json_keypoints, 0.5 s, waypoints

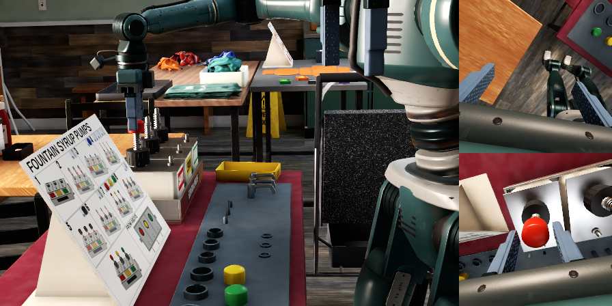R 481 -436 212, 0 0 -100, -35 -94 0, 48. L 321 340 409, 0 0 -100, 0 -100 0, 110. Base. Camera 679 1116 499, -25 -94 -23, -96 26 -3
{"right": {"points": [480.8, -436.4, 332.0, 492.9, -404.8, 212.0, 469.2, -468.1, 212.0]}, "left": {"points": [321.0, 340.0, 529.5, 321.1, 275.1, 409.4, 321.0, 405.1, 409.5]}, "base": [0.0, 0.0, 0.000]}

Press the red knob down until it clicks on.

{"right": {"points": [481.1, -436.7, 327.0, 495.0, -399.0, 207.0, 467.1, -474.0, 206.9]}, "left": {"points": [321.1, 340.3, 529.6, 321.2, 275.4, 409.5, 321.0, 405.4, 409.6]}, "base": [0.4, 0.5, 0.000]}
